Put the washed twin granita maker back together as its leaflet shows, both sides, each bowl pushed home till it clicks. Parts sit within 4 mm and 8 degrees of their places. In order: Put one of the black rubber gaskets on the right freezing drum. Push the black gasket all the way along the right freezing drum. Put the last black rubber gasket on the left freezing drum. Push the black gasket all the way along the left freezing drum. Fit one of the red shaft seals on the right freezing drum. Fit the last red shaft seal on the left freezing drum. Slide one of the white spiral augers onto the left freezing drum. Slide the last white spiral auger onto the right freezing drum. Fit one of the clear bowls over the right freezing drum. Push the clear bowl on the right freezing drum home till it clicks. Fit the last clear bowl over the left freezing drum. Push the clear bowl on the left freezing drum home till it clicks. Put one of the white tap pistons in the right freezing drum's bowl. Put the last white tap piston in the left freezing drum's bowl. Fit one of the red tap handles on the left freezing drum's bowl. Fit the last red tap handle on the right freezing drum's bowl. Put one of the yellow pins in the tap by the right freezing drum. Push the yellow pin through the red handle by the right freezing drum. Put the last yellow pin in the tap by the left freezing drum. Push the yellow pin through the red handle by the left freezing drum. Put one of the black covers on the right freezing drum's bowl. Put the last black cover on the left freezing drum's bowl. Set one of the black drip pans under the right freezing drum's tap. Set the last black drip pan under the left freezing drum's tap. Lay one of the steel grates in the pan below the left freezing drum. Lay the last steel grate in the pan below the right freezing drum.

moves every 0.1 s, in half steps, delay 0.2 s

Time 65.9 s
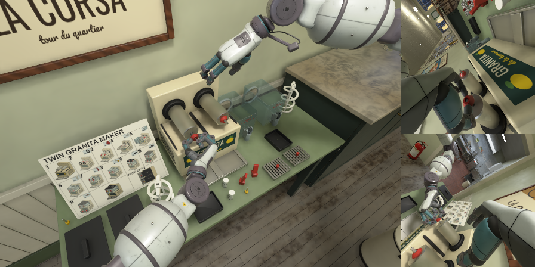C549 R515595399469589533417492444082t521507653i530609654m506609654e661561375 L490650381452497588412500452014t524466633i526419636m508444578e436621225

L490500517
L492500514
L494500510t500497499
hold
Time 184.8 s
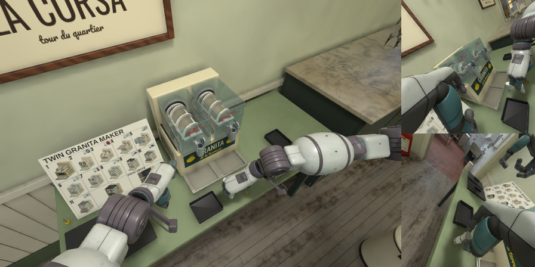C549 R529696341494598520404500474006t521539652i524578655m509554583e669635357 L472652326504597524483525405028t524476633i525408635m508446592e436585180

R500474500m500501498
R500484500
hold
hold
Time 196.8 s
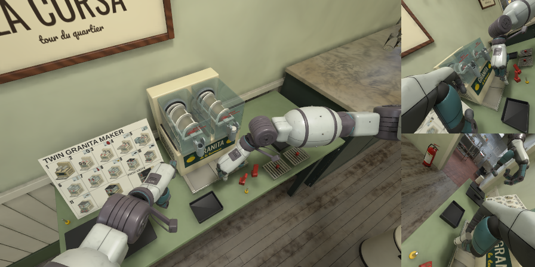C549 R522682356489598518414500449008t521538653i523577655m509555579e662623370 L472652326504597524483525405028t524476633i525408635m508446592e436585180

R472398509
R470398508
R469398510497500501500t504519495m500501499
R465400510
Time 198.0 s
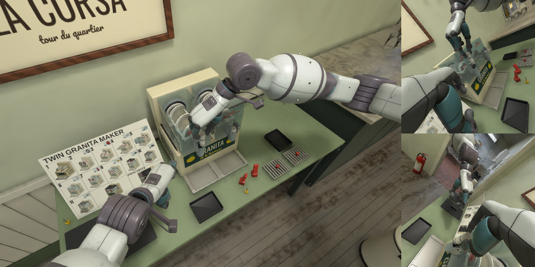C549 R498631365487598515414497450008t522538653i523577655m509556578e636605385 L471653326505597524483524405028t524476633i525408635m508446592e436585180

hold
hold
hold
R500502500
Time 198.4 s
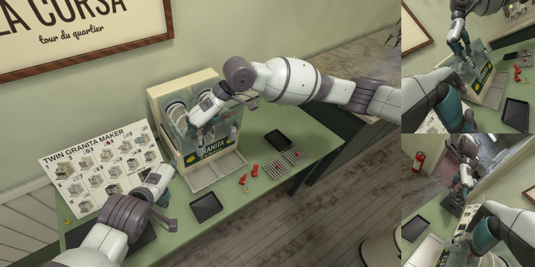C549 R496635368487598515414496450008t522538653i523577655m509556578e634606384 L472652326504597524483524405028t524476633i525408635m508446592e436585180

hold
R500504500
R500508500501500498500
R500510500
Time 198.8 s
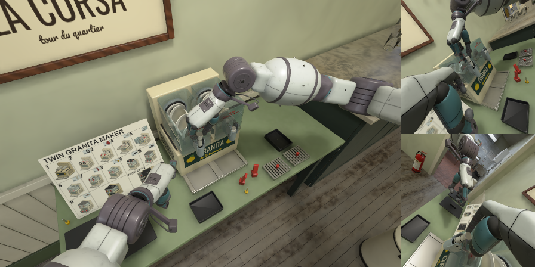C549 R496635368487598516414496450008t522538653i523577655m509556578e634606384 L472652326505597524483524405028t524476633i525408635m508446592e436585180

R500510500
R500512500
R500512500
R500512500
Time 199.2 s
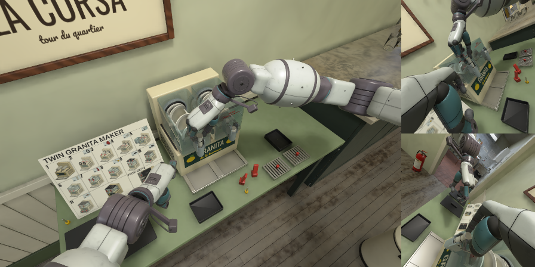C549 R496638368488598516414497450008t522538653i523577655m509556578e634607384 L471652326505597524483524405028t524476633i525408635m508446592e436585180

R500512500
R500508500
hold
hold
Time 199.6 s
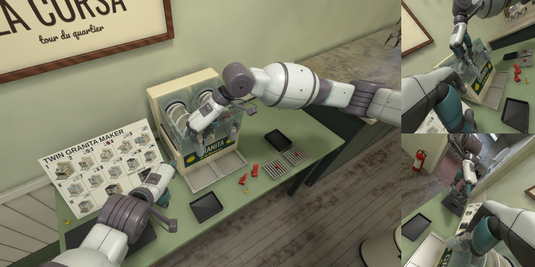C549 R496640368487598516414497450008t522538653i523577655m509556578e634608383 L472652326504597524483524405028t524476633i525408635m508446592e436585180

Rt503514496i502487496
Rt501504499i501496499
Rt500499500i500501500
hold
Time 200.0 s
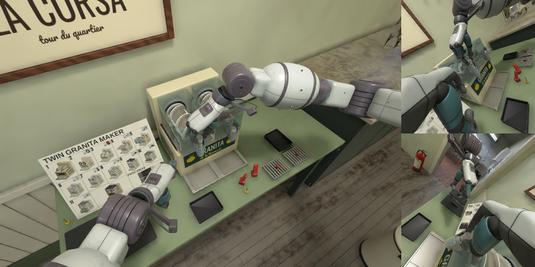C549 R496640368487598516414497450008t522538653i523577655m509556578e635608383 L472652326504597524483524405028t524476633i525408635m508446592e436585180

Ri500501500
Rt500499500
Rt500497500i499504500
Rt500493500i498508500m500500502
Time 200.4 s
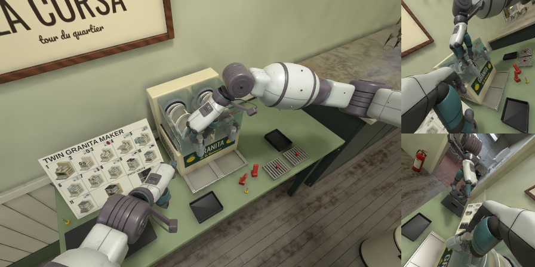C549 R497640368487598516414497450011t521536653i524578655m509556578e635608383 L472652326504597524483524405028t524476633i525408635m508446592e436585180

Rt500492499i498511499m500497506
Rt500495500i499507500m500499506
R500500500t501500500i500501500m500498509
Rt500502500m500500508
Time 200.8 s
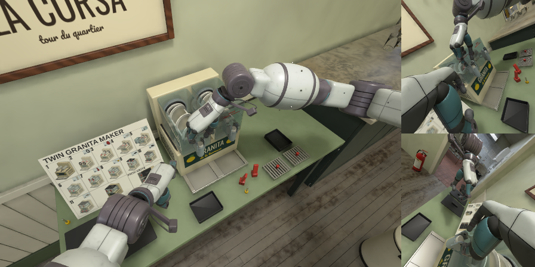C549 R496640368487598516414497450022t521529653i522587655m509554582e635608383 L472652326505597524483524405028t524476633i525408635m508446592e436585180

Rm500500507
Ri500499500m500500503
Rm500501502
hold
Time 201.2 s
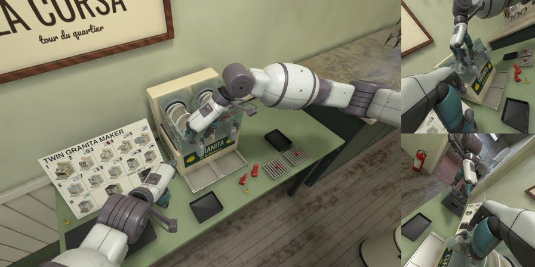C549 R496640368487598516414497450020t521530653i522587655m509554592e635608383 L472652326504597524483524405028t524476633i525408635m508446592e436585180

hold
hold
hold
hold
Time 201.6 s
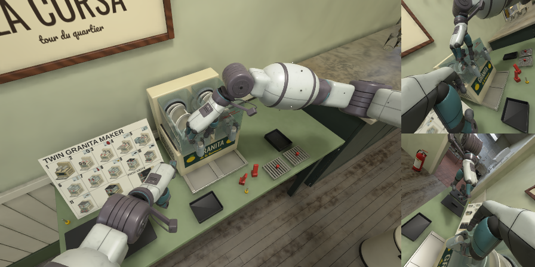C549 R496640368487598516414497450021t521530653i522587655m509554593e635608383 L472652326504597524483524405028t524476633i525408635m508446592e436585180

hold
R503478495
R508458486503500499500
R514448476
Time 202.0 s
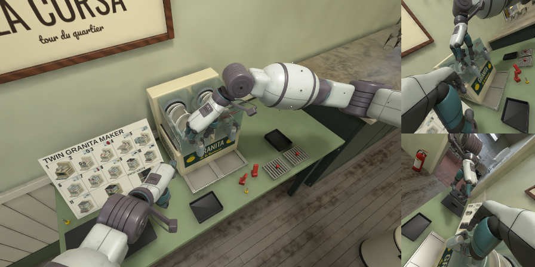C549 R497640368488598516414497450021t521530653i522587655m509554593e635608383 L472652326505597524483524405028t524476633i525408635m508446592e436585180

R520458465
R534476452498498499500
R547498449498492499500t500498500i500501500
R558536466498484499500
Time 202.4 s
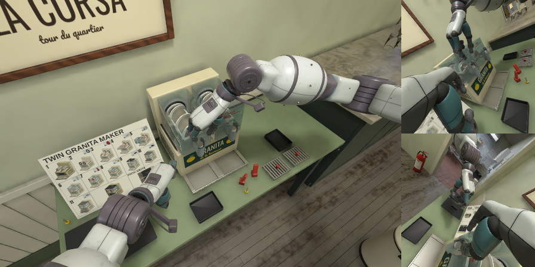C549 R499631363488598517414498450021t521530653i522587655m509554593e635605385 L472652326505597524483525405028t524476633i525408635m508446592e436585180

R561568489497478496500e563514490
R563586503497474496500
R561586509497474496500
R560586508497474496500
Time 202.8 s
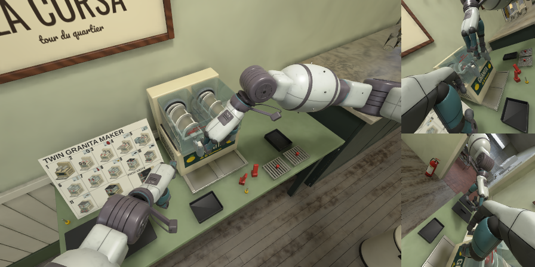C549 R511637356487598516419498441023t521528653i523588655m509555593e646607383 L472652326505597524483525405028t524476633i525408635m508446592e436585180

R558586507497474496500
R558586507497474496500
R560586508497474496500
R560586508497474496500
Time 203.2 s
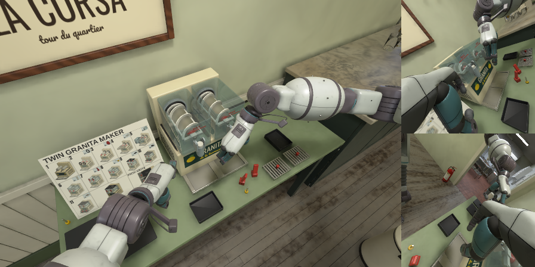C549 R525658357486598511434499425023t521528653i523588655m509555593e658611379 L472652326505597524483525405028t524476633i525408635m508446592e436585180

R558586507497474496500
R555582508497476496500
R552576506497478496500
R541560505500482496500
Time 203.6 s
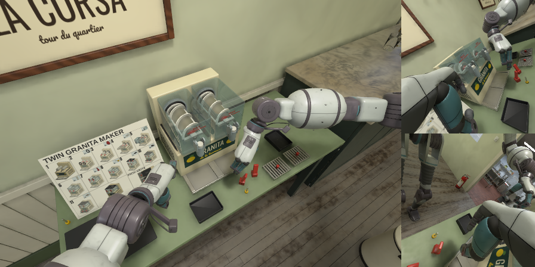C549 R538676359486599506450498414023t521528653i523588655m509555593e666615375 L472652326505597524483524405028t524476633i525408635m508446592e436585180

R530542503500488496500e506500497
R514522503501494498500e502496501
hold
hold
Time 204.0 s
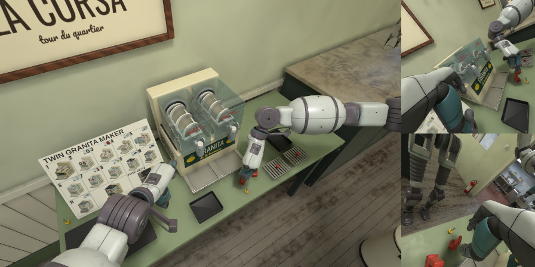C549 R546688360487599504460499408023t521528653i523588655m509555593e669617373 L472652326504597524483525405028t524476633i525408635m508446592e436585180

R500498500
hold
hold
R500516500
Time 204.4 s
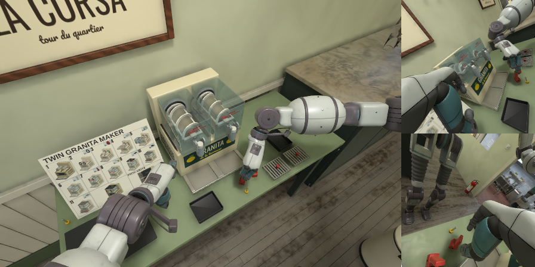C549 R546688360487599504461499408023t521528653i523588655m509555593e669616373 L472652326505597524483524405028t524476633i525408635m508446592e436585180

R500530500
R501538498500502500500
R502536501
R501530498
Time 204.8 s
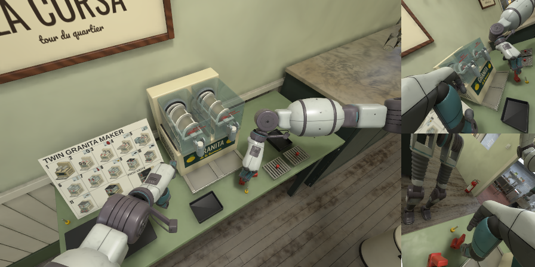C549 R546692360487599504460499408023t521528653i523588655m509555593e668618372 L472653326505597524483524405028t524476633i525408635m508446592e436585180

R500520500
R500510500
hold
hold
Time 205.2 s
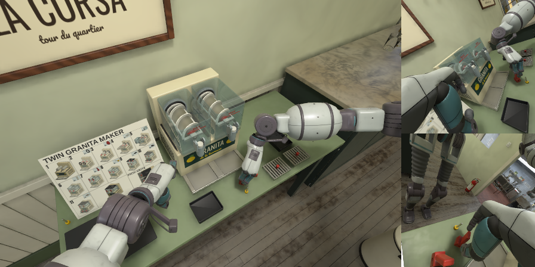C549 R546698360487599504460499409023t521528653i523588655m509555593e668620370 L472652326504597524483524405028t524476633i525408635m508446592e436585180

Rt500502500i500497500
Rt500505500i500494500
hold
Rt500504500i500494500
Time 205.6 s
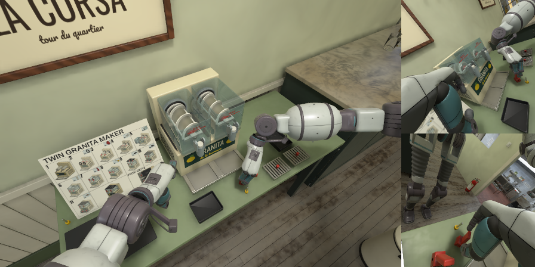C549 R546698360487599505460499409021t521529653i523586655m509555593e668620370 L472652326504597524483524405028t524476633i525408635m508446592e436585180

Rt500503500i501494500
Rt500503500i501494500
Rt500504500i501494500
Rt500504500i501494500
